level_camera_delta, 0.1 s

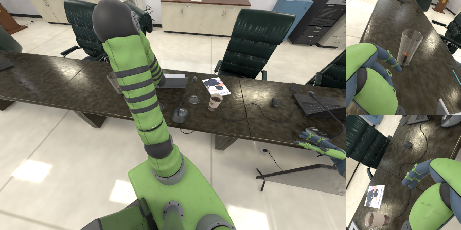R 556 470 194, -55 31 78, 82 40 42, 118, tips 15 -28 141, 23 110 144, 6 110 144. L -180 578 702, 2 70 72, 100 -3 -1, 84, tips 15 28 141, 15 -110 144, 7 -33 81. Camera 1594, 0 83 56, 100 0 0

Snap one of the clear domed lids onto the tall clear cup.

R500500500 L525554481487500501501t500500500i501500500m500500499
